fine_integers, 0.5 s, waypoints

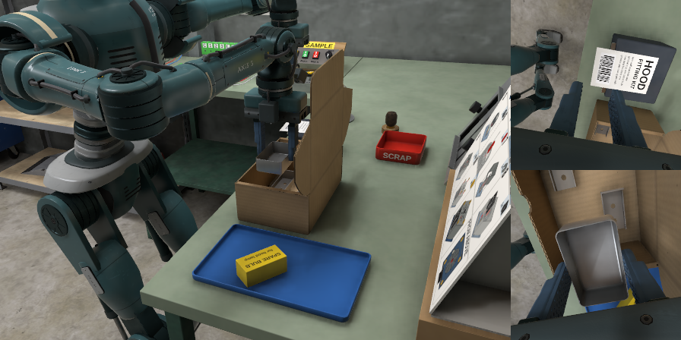R 440 -25 149, 0 -1 -100, 100 2 0, 54. L 336 287 211, 0 0 -100, 100 1 0, 30. Base. Camera 775 -797 549, -39 79 -46, 91 42 -5
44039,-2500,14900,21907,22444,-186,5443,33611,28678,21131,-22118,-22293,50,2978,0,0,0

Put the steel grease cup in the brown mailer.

45805,9122,12781,22196,22135,-16,4859,33603,28675,21126,-22122,-22298,63,2978,-4,7,0
